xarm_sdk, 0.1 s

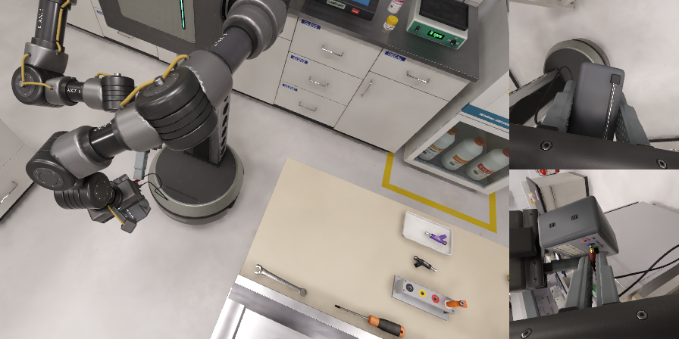R 455 99 190, 84 25 -48, -45 -15 -88, 6. L 528 128 157, -27 13 -95, 76 -57 -30, 40. Camera 704 425 907, -49 -7 -87, -37 92 13
right.set_servo_cartesian([454.6, 99.0, 190.1, -118.4, -0.5, -72.9])
right.set_gripper_position(49)
left.set_servo_cartesian([527.8, 127.7, 156.7, -162.6, 3.1, 54.0])
left.set_gripper_position(310)

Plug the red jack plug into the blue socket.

right.set_servo_cartesian([461.1, 95.0, 187.2, -117.4, -0.3, -74.4])
right.set_gripper_position(3)
left.set_servo_cartesian([524.9, 129.7, 158.0, -162.5, 3.6, 52.3])
left.set_gripper_position(233)
